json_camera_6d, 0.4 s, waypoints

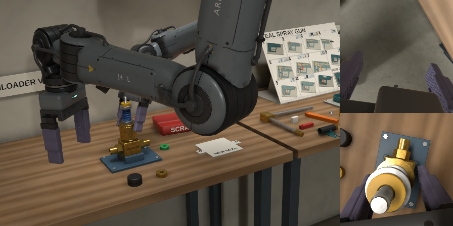R -119 36 1316, -19 98 5, -75 -18 64, 61. L -202 68 902, 5 94 33, 34 -33 88, 94. Base. Camera 1421, -5 -94 -33
{"right": {"position": [-0.119, 0.036, 1.316], "rotation": [-0.633, -0.090, -0.769, -0.749, -0.178, 0.638], "gripper": 0.061}, "left": {"position": [-0.202, 0.068, 0.902], "rotation": [-0.939, -0.064, 0.338, 0.340, -0.327, 0.882], "gripper": 0.094}, "base": [0.000, 0.000, 0.000]}

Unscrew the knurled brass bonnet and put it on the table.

{"right": {"position": [-0.116, 0.038, 1.311], "rotation": [-0.945, -0.319, -0.070, 0.041, -0.328, 0.944], "gripper": 0.061}, "left": {"position": [-0.202, 0.068, 0.901], "rotation": [-0.939, -0.065, 0.338, 0.340, -0.326, 0.882], "gripper": 0.094}, "base": [0.000, 0.000, 0.000]}
